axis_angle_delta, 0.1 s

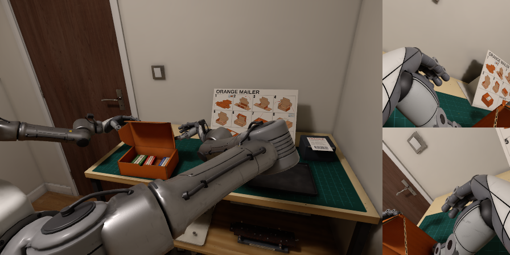R 777 -105 998, -2 95 -31, 100 5 8, 53, tips 13 17 134, 24 88 136, 7 85 135, -11 85 131. L 801 145 1003, 8 -95 -31, -99 -4 -13, 74, tips 11 -6 134, 25 -96 135, 6 -97 135, -11 -97 132. Base. Camera -42 -444 1419, 86 30 -41, 29 -95 -7

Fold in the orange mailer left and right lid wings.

right position: -0.2 1.0 0.0; rotation: -0.18 0.98 0.03 1.2; gripper: 4.7; thumb: 0.0 0.3 0.0; index: 0.0 -0.5 0.0; middle: 0.0 -0.5 0.0; ring: 0.0 -0.5 0.0
left position: 0.0 0.0 0.0; gripper: 7.5; thumb: -0.1 0.0 0.0; index: 0.0 0.0 0.0; middle: 0.0 0.0 0.0; ring: 0.0 0.0 0.0
base: 0.0 0.0 0.0
